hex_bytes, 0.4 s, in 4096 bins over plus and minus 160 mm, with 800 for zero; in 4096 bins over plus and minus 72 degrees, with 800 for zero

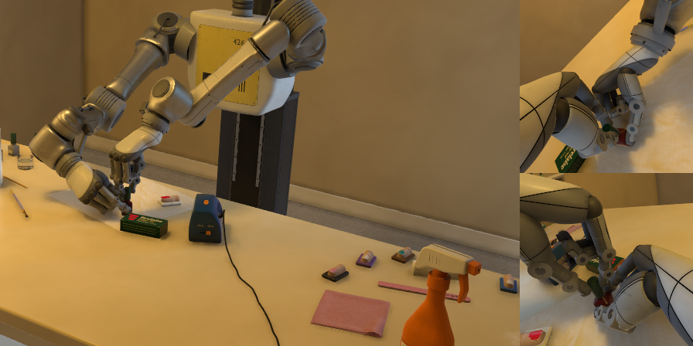R -258 616 1506, 79 59 15, 19 0 -98, 6, tips 16 35 133, 17 67 135, 7 48 67, -11 46 60. L -257 575 1506, 1 100 -1, 68 0 73, 1, tips 16 -37 134, 17 -62 135, 7 -47 76, -11 -44 67. Camera 637, 3 32 95, 100 -8 0

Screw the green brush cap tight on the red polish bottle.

8038028048018007FFFFF7FF7FC80080080080080080080080080080080780080180D808BBEFFF8007FD7F38008008008027FC7CB8007F37DE
